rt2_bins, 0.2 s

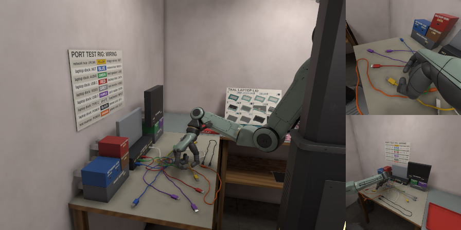R 164 454 36, -30 -31 -90, -62 78 -7, 7, tips 22 38 129, 24 75 130, 8 52 89, -13 48 79. Base. Camera -743 310 545, 94 23 -27, 24 -97 1

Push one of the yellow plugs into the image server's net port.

0 129 128 124 128 129 146 238 128 128 128 128 128 128 128 128 128 128 128 128 128 128 128
